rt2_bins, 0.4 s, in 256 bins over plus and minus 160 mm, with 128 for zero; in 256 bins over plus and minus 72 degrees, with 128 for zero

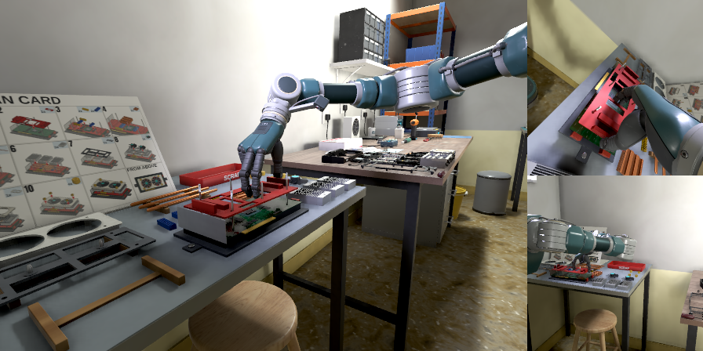R 545 41 60, -1 1 -100, -14 99 1, 77, tips 15 1 124, 24 93 125, 6 92 125, -10 42 56, -22 42 51. Base. Camera 150 474 213, 66 -72 -22, -74 -67 -3

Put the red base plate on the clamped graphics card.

0 128 128 120 128 128 128 90 128 128 128 128 128 128 128 128 128 128 128 128 128 128 128 128 128 128
